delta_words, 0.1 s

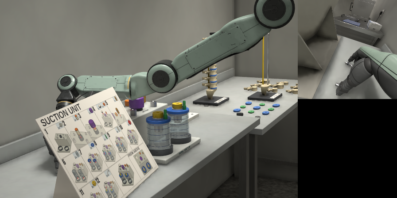R -279 530 1546, 29 94 -19, -57 1 -82, 71, tips 19 -5 150, 20 118 151, 8 52 89, -13 48 79. Base. Camera 568, -1 22 98, 100 4 0

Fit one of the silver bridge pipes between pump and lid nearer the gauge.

R near 4 open 11t500493498i500507498m500500501r500500501 B500500500
